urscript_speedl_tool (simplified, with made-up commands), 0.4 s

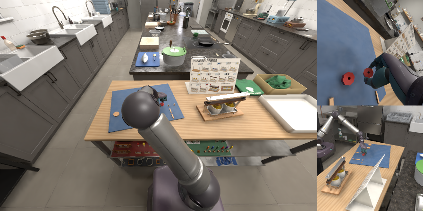R 23 606 565, 23 97 -7, 49 -5 87, 16, tips 15 25 125, 15 69 125, 7 45 63, -10 42 56, -22 42 51. Base. Head 0 48. Camera 1511, 0 74 67, 100 0 0

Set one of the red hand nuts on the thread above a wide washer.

speedl(in_tool([-0.003, 0.000, 0.002, 0.00, 0.51, 0.46]), a=5)
rq_move(252)
set_thumb([0.000, 0.000, 0.000])
set_index([0.000, 0.000, 0.000])
set_middle([0.000, 0.000, 0.000])
set_ring([0.000, 0.000, 0.000])
set_little([0.000, 0.000, 0.000])
set_base([0.000, 0.000, 0.000])
set_head([0.00, 0.00])
